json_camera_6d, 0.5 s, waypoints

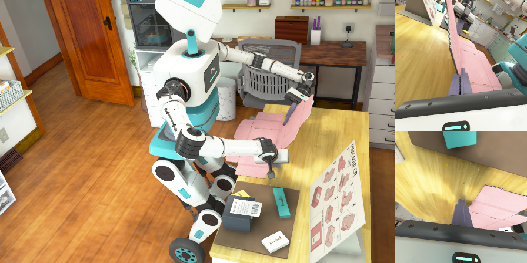R 333 137 1573, 36 29 89, -93 3 37, 0. L 414 -38 1760, -49 82 -30, -85 -52 -2, 2. Base. Camera 1846, -11 -81 -57
{"right": {"position": [0.333, 0.137, 1.573], "rotation": [-0.078, 0.956, -0.284, -0.929, 0.034, 0.368], "gripper": 0.000}, "left": {"position": [0.414, -0.038, 1.760], "rotation": [0.175, -0.243, -0.954, -0.854, -0.520, -0.024], "gripper": 0.002}, "base": [0.000, 0.000, 0.000]}

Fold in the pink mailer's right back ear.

{"right": {"position": [0.293, 0.079, 1.603], "rotation": [-0.076, 0.957, -0.281, -0.927, 0.036, 0.373], "gripper": 0.000}, "left": {"position": [0.414, -0.038, 1.760], "rotation": [0.174, -0.247, -0.953, -0.854, -0.520, -0.021], "gripper": 0.000}, "base": [0.000, 0.000, 0.000]}
